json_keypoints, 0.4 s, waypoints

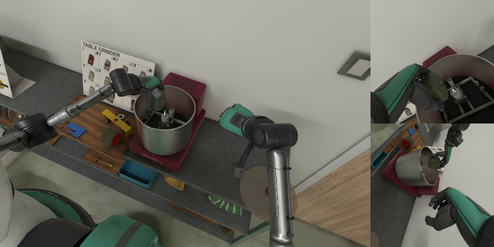R 475 -329 359, 53 -22 -82, 37 93 -1, 26, tips 15 26 124, 21 67 125, 4 67 125, -13 68 122, -27 70 109. L 564 -16 282, 17 -9 -98, -98 5 -18, 77, tips 16 -2 125, 21 -94 126, 4 -94 126, -13 -94 122, -28 -93 107. Base. Camera 68 -275 833, 60 16 -78, 34 -94 8
{"right": {"points": [412.2, -302.8, 457.4, 466.9, -350.2, 358.9, 483.9, -307.3, 358.6], "thumb": [14.8, 26.1, 124.3], "index": [21.1, 67.2, 125.4], "middle": [4.1, 67.3, 124.9], "ring": [-13.0, 68.4, 121.6], "little": [-26.9, 70.2, 108.9]}, "left": {"points": [543.2, -5.4, 399.6, 516.2, -13.3, 273.3, 611.6, -18.5, 290.6], "thumb": [15.6, -2.0, 125.2], "index": [20.7, -93.9, 126.2], "middle": [4.2, -94.3, 125.6], "ring": [-12.7, -94.1, 121.7], "little": [-27.9, -93.2, 107.4]}, "base": [0.0, 0.0, 0.000]}

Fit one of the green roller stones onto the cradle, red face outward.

{"right": {"points": [410.6, -303.0, 457.7, 465.4, -350.2, 359.2, 482.4, -307.4, 358.9], "thumb": [14.7, 25.9, 124.3], "index": [21.7, 67.3, 125.4], "middle": [3.7, 68.0, 124.9], "ring": [-12.9, 67.9, 121.7], "little": [-27.3, 71.1, 109.2]}, "left": {"points": [560.6, -10.8, 326.8, 521.0, -5.5, 206.4, 603.0, -11.2, 207.3], "thumb": [16.7, -46.6, 118.3], "index": [20.7, -70.0, 126.2], "middle": [4.7, -81.7, 124.5], "ring": [-12.2, -86.2, 122.2], "little": [-27.9, -93.7, 107.5]}}
